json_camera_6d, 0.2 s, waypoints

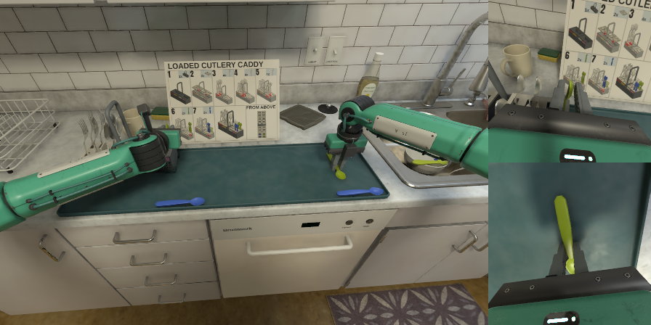R 312 13 762, 0 75 66, 100 -5 5, 13. L -244 -108 725, -8 -42 91, 100 0 8, 17. Base. Head -3 41. Camera 1446, 0 -75 -66
{"right": {"position": [0.312, 0.013, 0.762], "rotation": [-0.067, -0.656, 0.752, 0.998, -0.046, 0.049], "gripper": 0.013}, "left": {"position": [-0.244, -0.108, 0.725], "rotation": [0.030, -0.909, -0.416, 0.997, -0.005, 0.083], "gripper": 0.017}, "base": [0.000, 0.000, 0.000], "head": [-0.057, 0.719]}

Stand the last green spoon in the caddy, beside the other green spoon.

{"right": {"position": [0.312, 0.013, 0.761], "rotation": [-0.067, -0.662, 0.747, 0.998, -0.047, 0.049], "gripper": 0.009}, "left": {"position": [-0.243, -0.108, 0.725], "rotation": [0.030, -0.908, -0.417, 0.997, -0.005, 0.082], "gripper": 0.022}, "base": [0.000, 0.000, 0.000], "head": [-0.056, 0.719]}
